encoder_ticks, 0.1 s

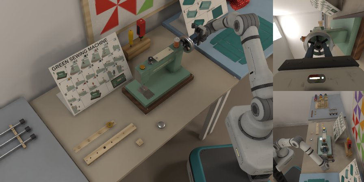R joints 84 57 79 68 110 -49, 309 -508 977, 82 58 -1, -1 0 -100, 32. Torso joints 458. Base. Camera 722 653 2079, -6 -61 -79, -100 10 0
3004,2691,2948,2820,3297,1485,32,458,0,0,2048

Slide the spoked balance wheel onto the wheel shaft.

2999,2688,2957,2826,3296,1482,1,458,0,0,2048
